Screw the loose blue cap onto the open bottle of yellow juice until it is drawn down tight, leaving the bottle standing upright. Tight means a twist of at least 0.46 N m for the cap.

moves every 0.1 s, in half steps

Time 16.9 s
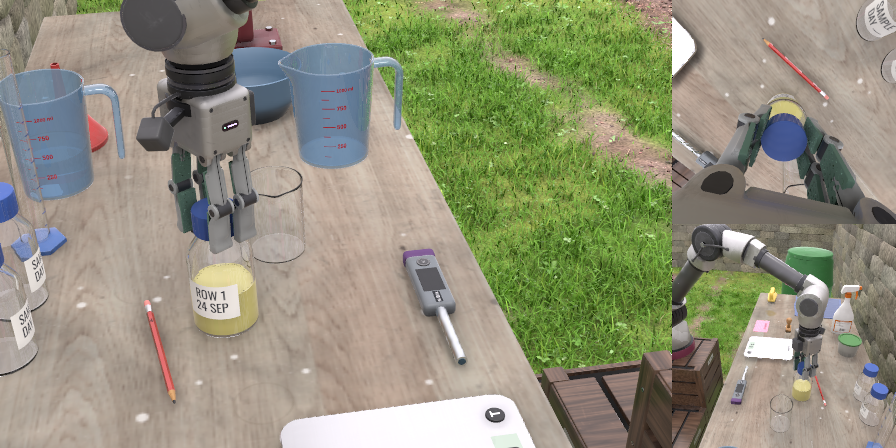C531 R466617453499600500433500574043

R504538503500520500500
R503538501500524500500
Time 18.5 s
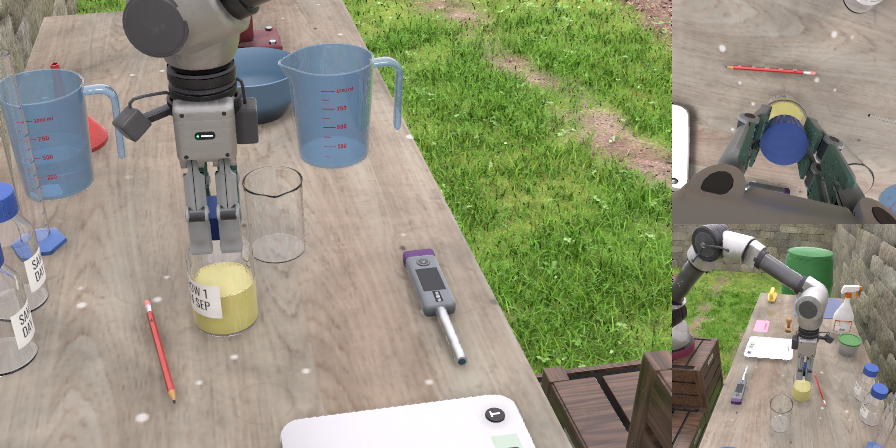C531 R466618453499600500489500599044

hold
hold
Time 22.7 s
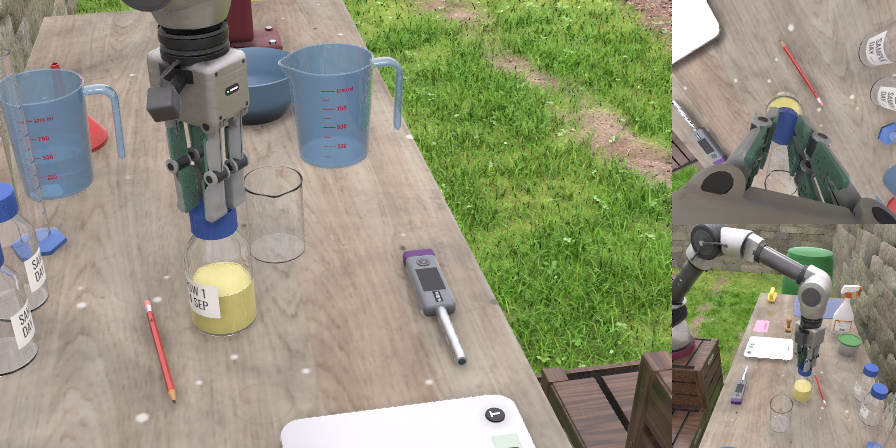C531 R466609453500600500417500556023

hold
R501512502
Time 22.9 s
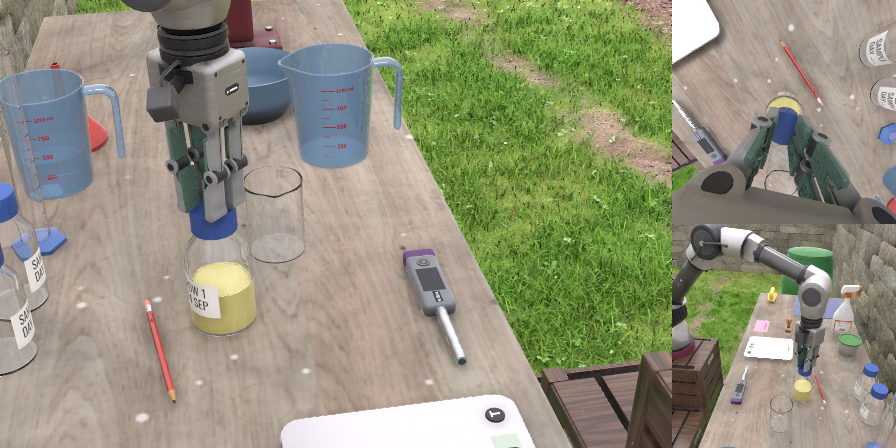C531 R466609453500600500417500555023

R501518502
R502522504
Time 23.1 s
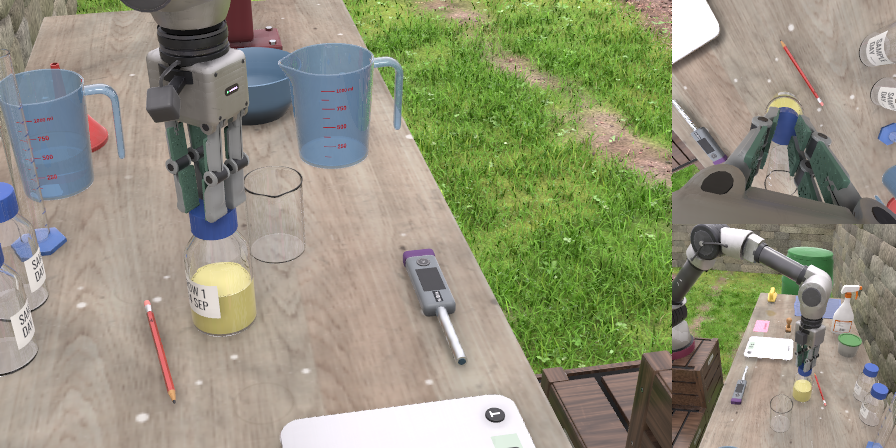C531 R466609453500600500417500555023

R502528504
R502534504
R502538504500508500500
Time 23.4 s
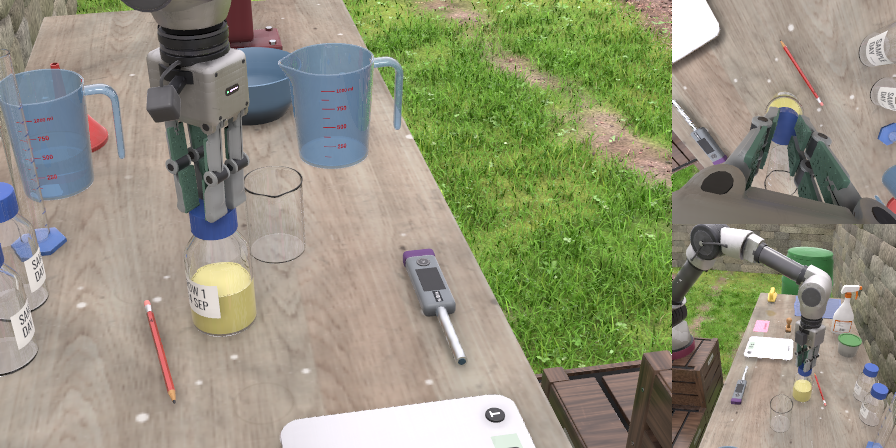C531 R466609453500600500417500555024

R502542504500518500500
R504542503500528500500
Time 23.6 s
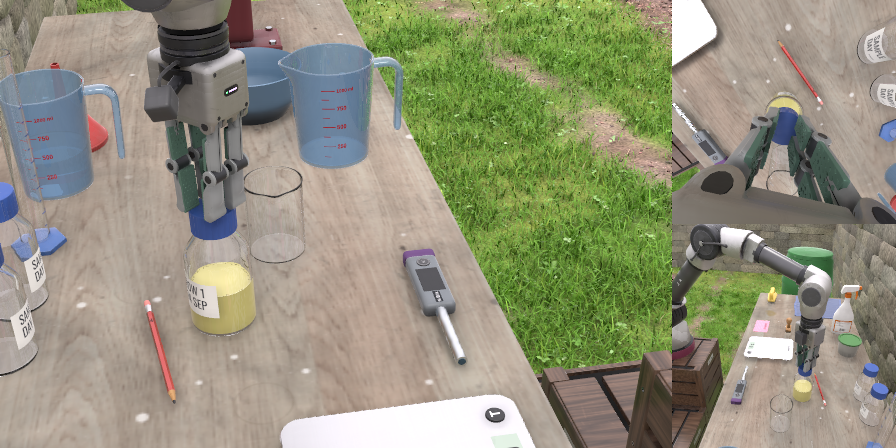C531 R465609453500600500420500559023

R503544501499534498500
R503544501499530498500
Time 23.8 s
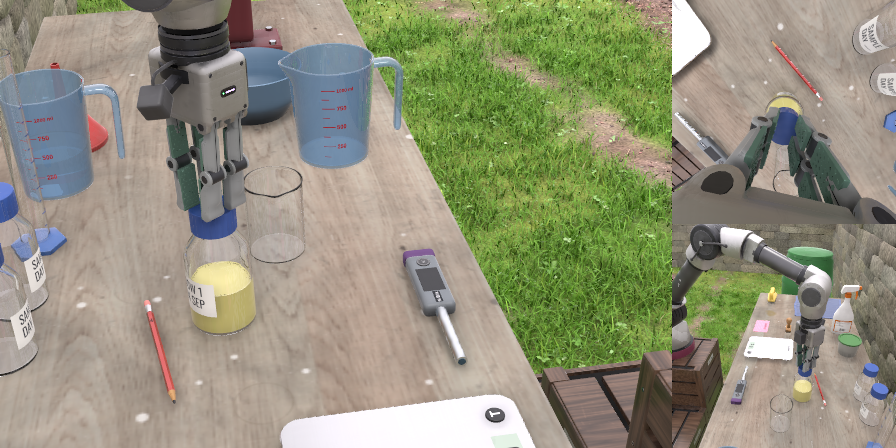C531 R465609453500600500426500568024

R502544499500522500500
R502546499500518500500
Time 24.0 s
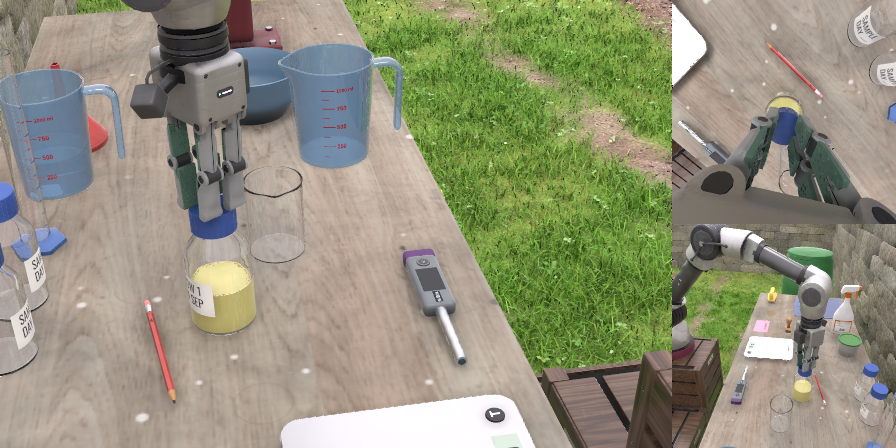C531 R465609453500600500431500572024

R502546499497518499500
R502544499497518499500
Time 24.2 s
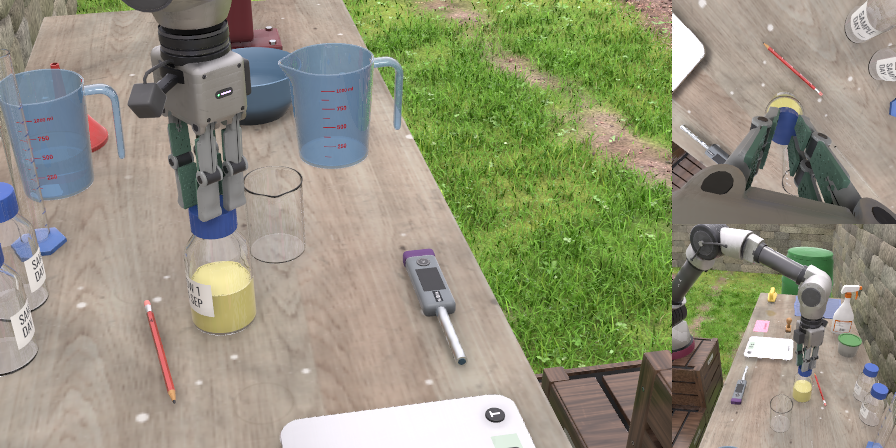C531 R465609453500600500434500575023

R502546499500518500500
R502546499499518498500
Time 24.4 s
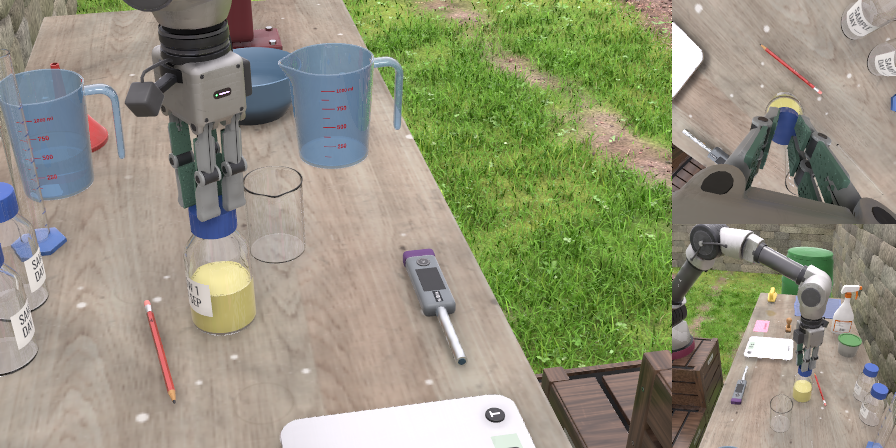C531 R465609453500600500438499578023

R502546499499518498500
R502544499500518500500
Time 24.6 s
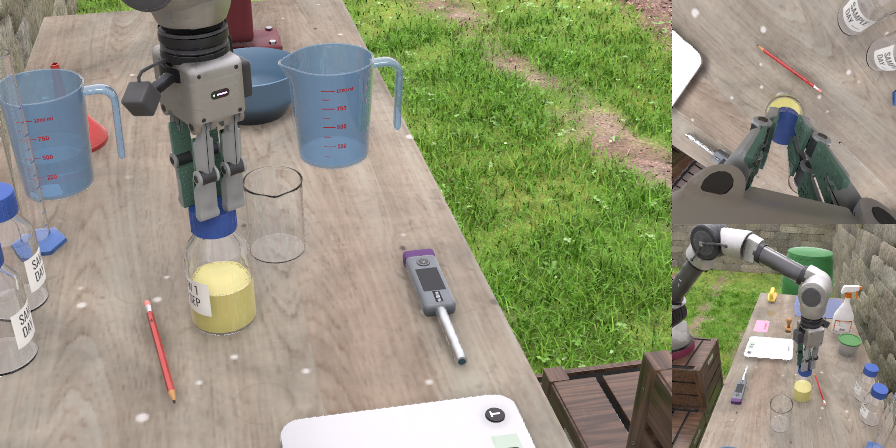C531 R465609453500600500441500581023

R502544499498518501500
R502546499497518499500
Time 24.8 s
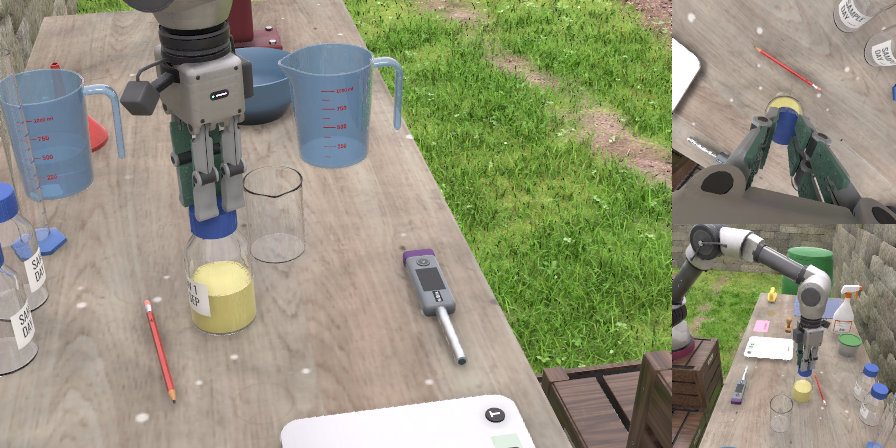C531 R466609453499600500445499584023

R502546499499520498500
R502546499499528498500
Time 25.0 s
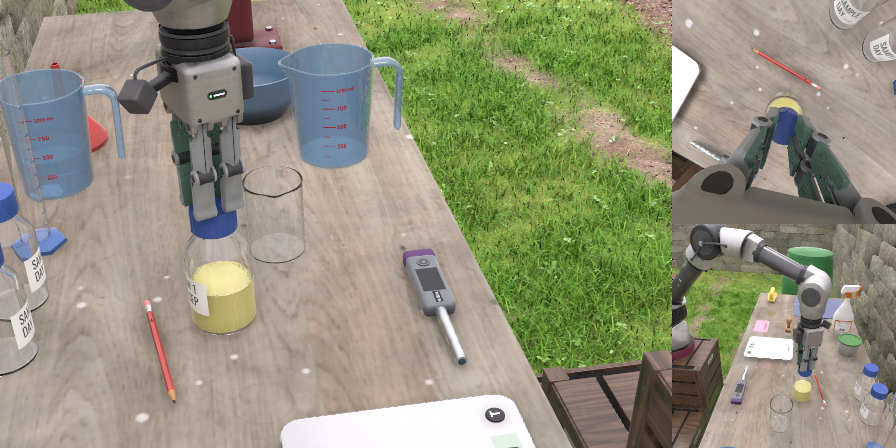C531 R466609453500600500449500586023

R502546499499538498500
R502544499499542498500
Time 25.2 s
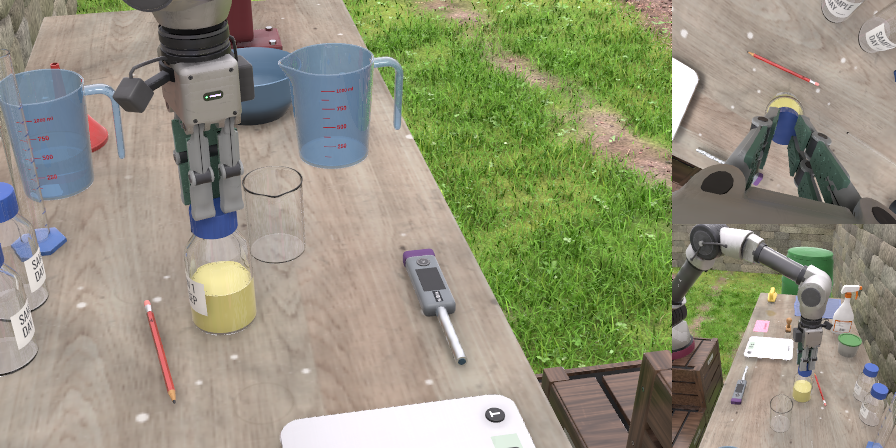C531 R466609453500600500459500591023

R502544499500544500500
R502544499498544501500
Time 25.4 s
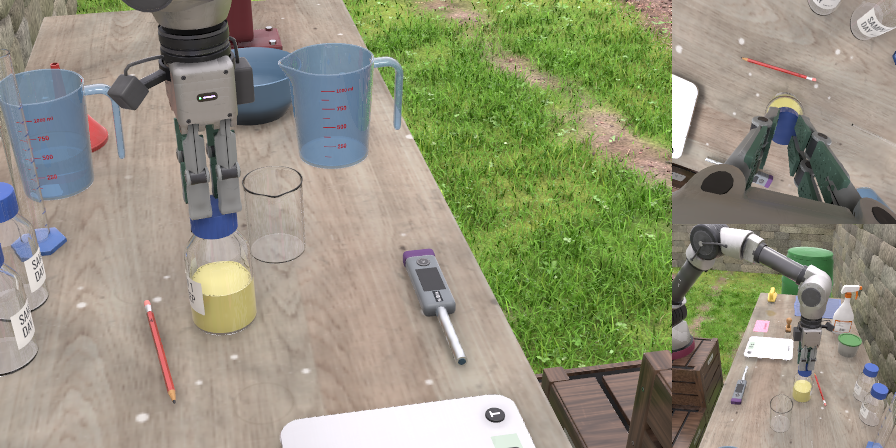C531 R466609453500600500472500596023

R502544499497542499500
R502544499499528498500
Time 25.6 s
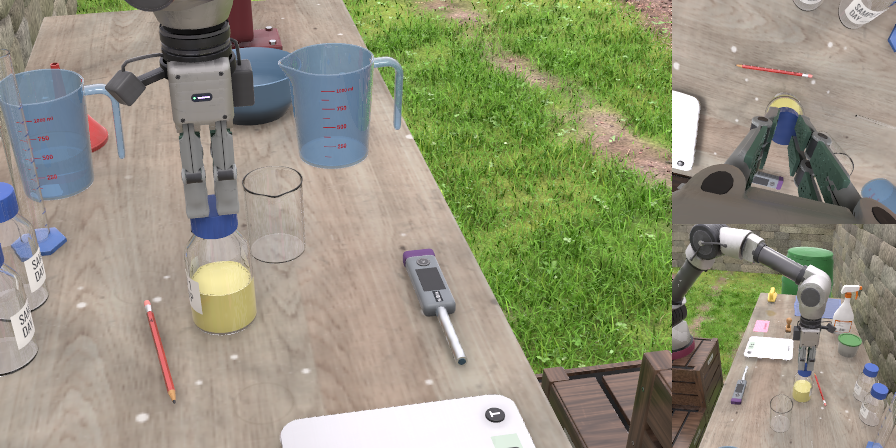C531 R465609453499600500485500599024

hold
hold
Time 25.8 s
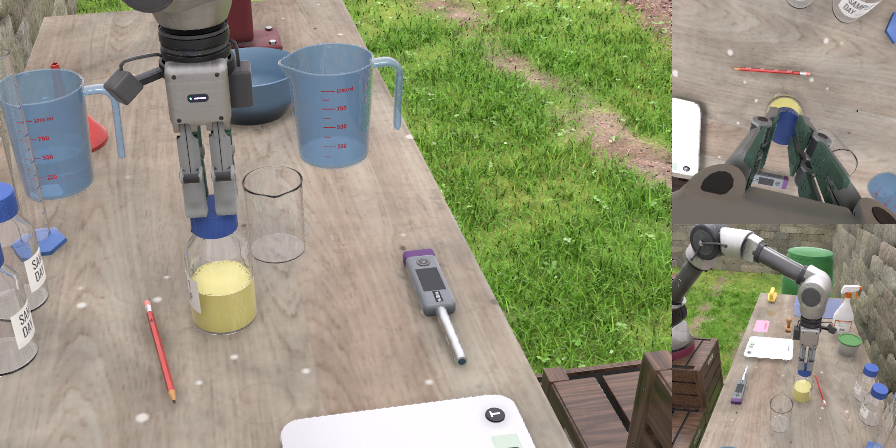C531 R465609453500600501489499599024

R502528499
R502510499497506499517
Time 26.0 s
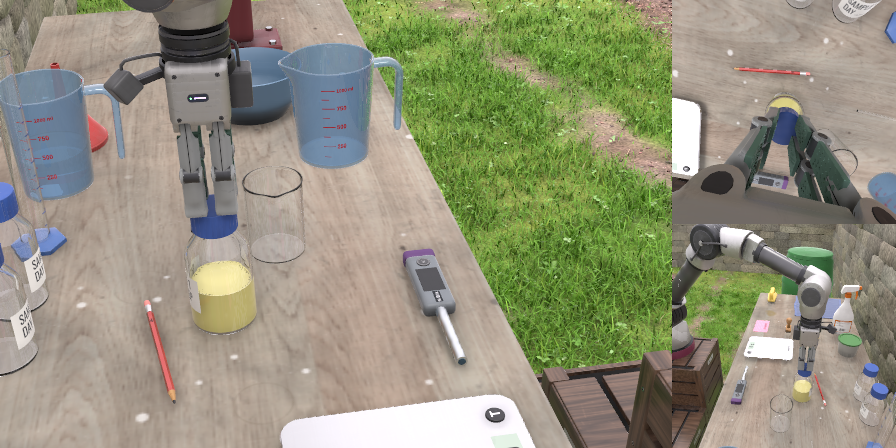C531 R465609453500600500489500599024

R502482499
R502450499498504501540
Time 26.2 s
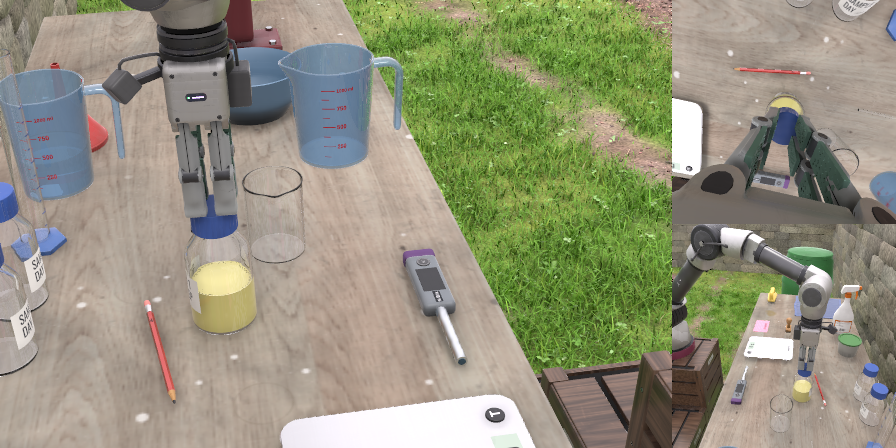C531 R465609453501600500490500600023

R503418501501502502540
R504412503500500500540
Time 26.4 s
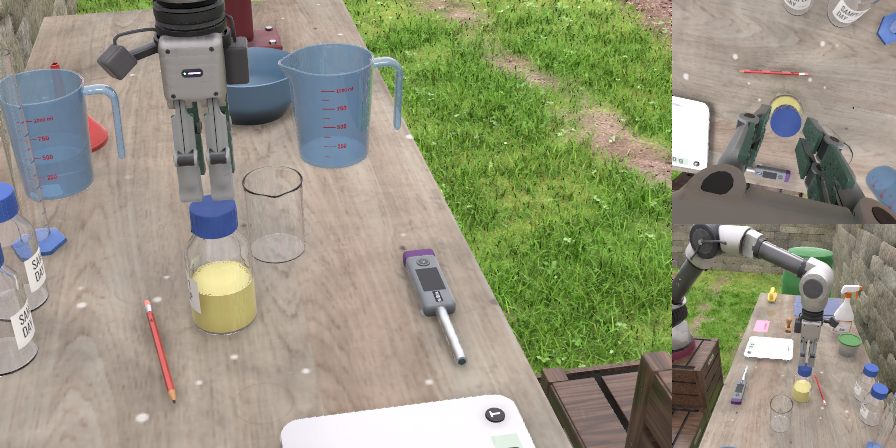C531 R465601453500600500491500600057

R501430502500500500540
R502454504500500500540
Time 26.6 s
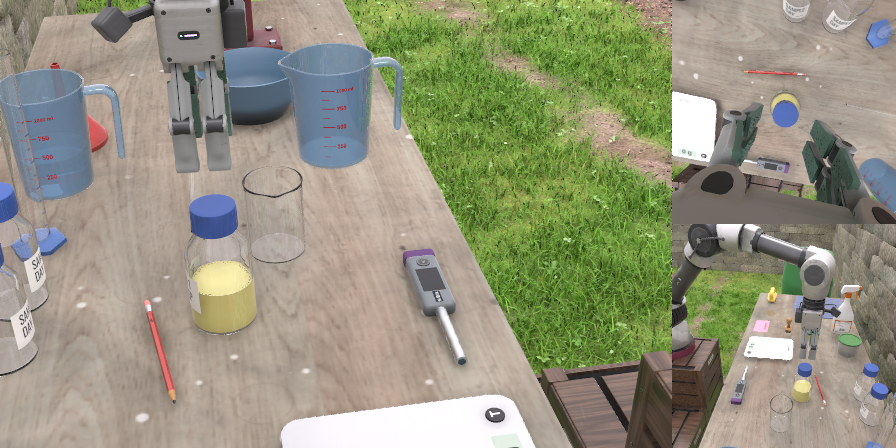C531 R465593453500600500491500600064

R503476501500502500540
R501490502498500501540
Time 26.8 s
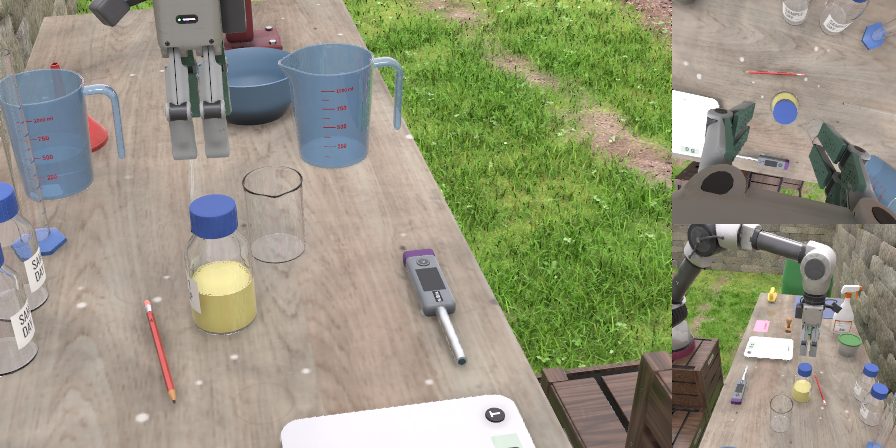C531 R466591453500600500491500600093

R501498502498500501519
hold
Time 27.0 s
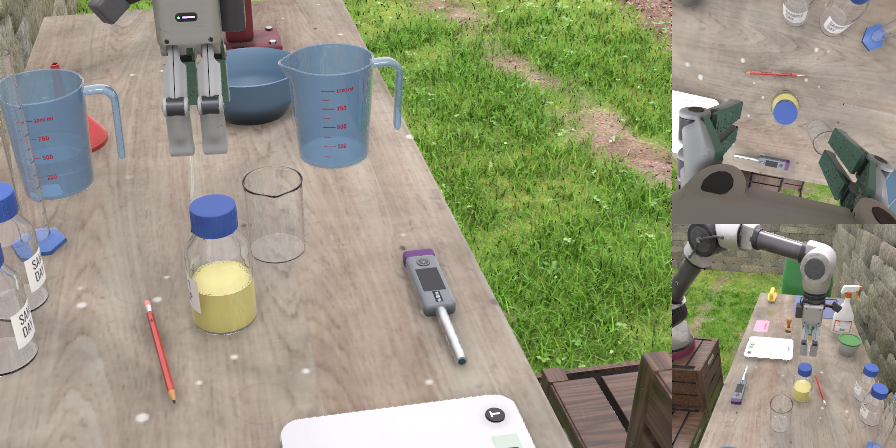C531 R465591453500600500491500600104

hold
hold
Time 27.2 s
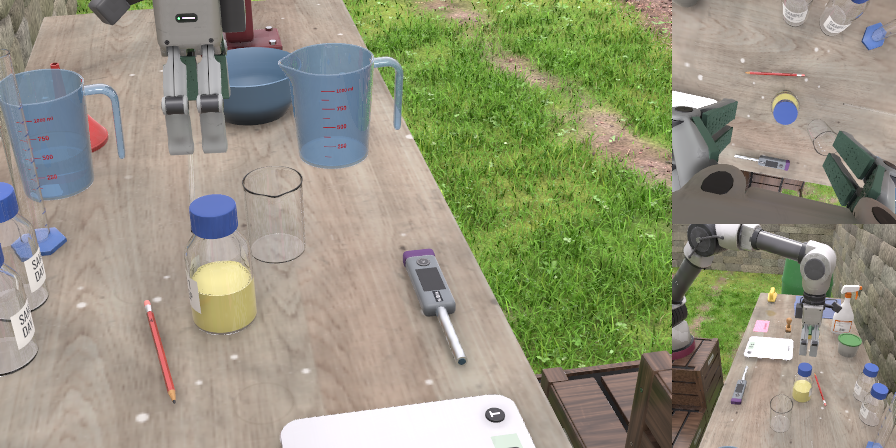C531 R465591453500600500491500600112

hold
hold
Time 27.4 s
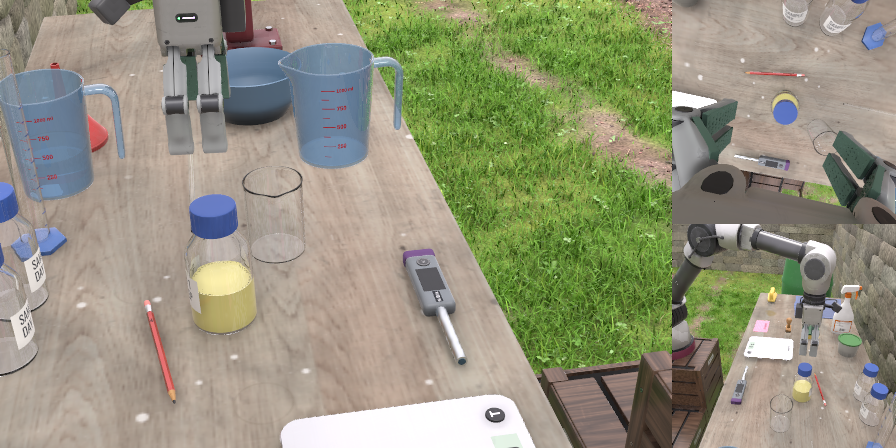C531 R465591453500600500491500600112

hold
hold
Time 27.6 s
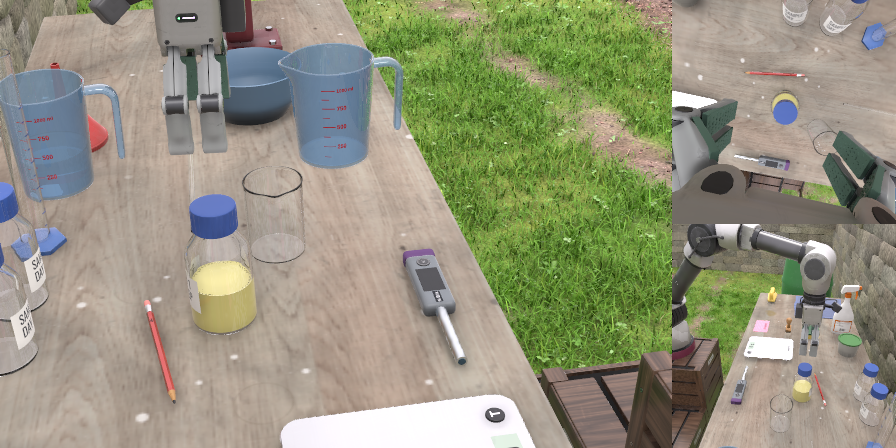C531 R465591453500600500491500600112

hold
hold
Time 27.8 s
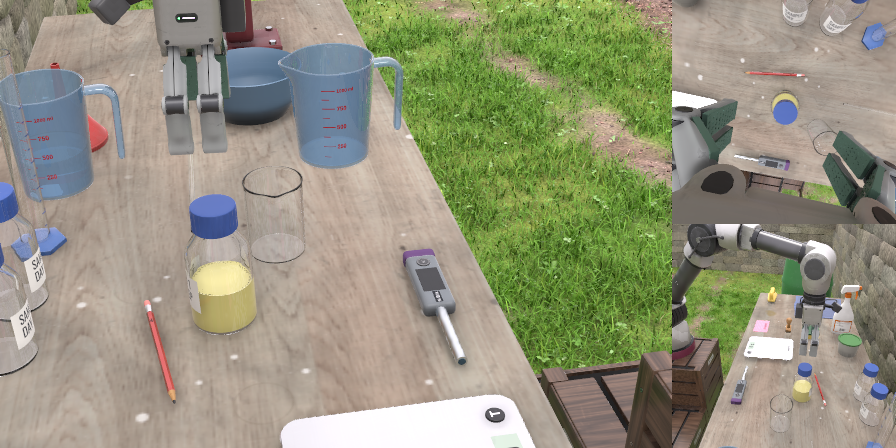C531 R465591453500600500491500600112

hold
hold
